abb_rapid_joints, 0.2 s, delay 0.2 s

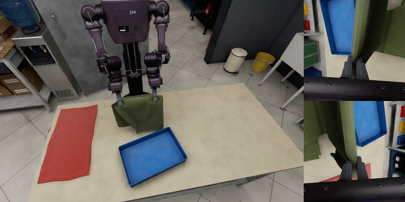R joints 27 -4 -10 98 -31 -99 -49, 609 -104 272, 47 0 -88, 88 -1 47, 10. L joints 28 0 -20 98 -3 -98 -68, 611 86 272, 47 0 -88, -88 1 -47, 8. Torso joints 830. Base. Camera 1118 -19 867, -63 11 -77, 17 98 0
T_ROB_R: MoveAbsJ [26.7,-4.3,-9.9,98.4,-30.8,-98.9,-49.2], vmax, fine, tool0;
T_ROB_R: g_MoveTo 9.6;
T_ROB_L: MoveAbsJ [27.7,-0.4,-20.5,98.3,-2.5,-97.7,-67.7], vmax, fine, tool0;
T_ROB_L: g_MoveTo 7.7;
Set_torso [830.0];
Set_base [0.0,0.0,0.0];

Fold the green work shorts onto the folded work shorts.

T_ROB_R: MoveAbsJ [22.6,-2.2,-11.6,101.6,-31.0,-96.8,-47.3], vmax, fine, tool0;
T_ROB_R: g_MoveTo 5.2;
T_ROB_L: MoveAbsJ [23.5,1.8,-22.1,101.7,-2.3,-95.7,-66.2], vmax, fine, tool0;
T_ROB_L: g_MoveTo 4.8;
